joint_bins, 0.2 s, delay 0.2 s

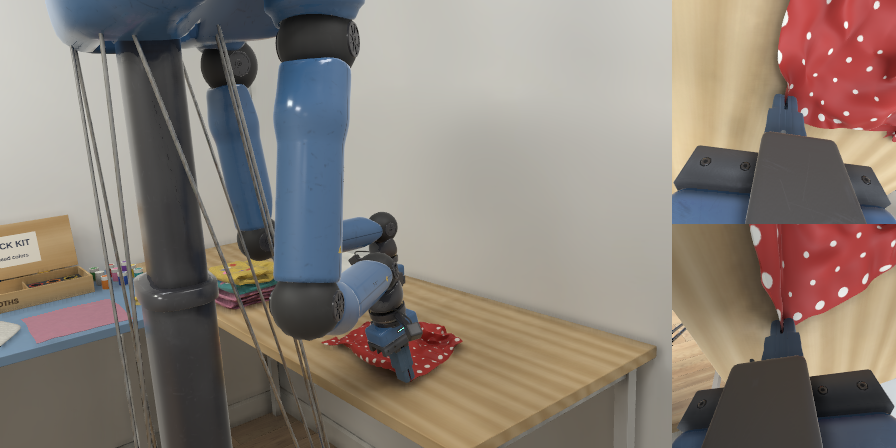R joints -43 -24 111 -8 -76 -55, 282 -68 827, 24 4 -97, 96 16 24, 2. L joints 4 -1 93 0 -91 -78, 426 241 824, 0 0 -100, -96 -29 0, 2. Torso joints 777. Base. Camera -304 -1041 1368, 42 88 -20, 89 -44 -7

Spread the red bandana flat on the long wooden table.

128 128 128 128 128 128 5 132 135 120 128 129 124 5 128 128 128 128
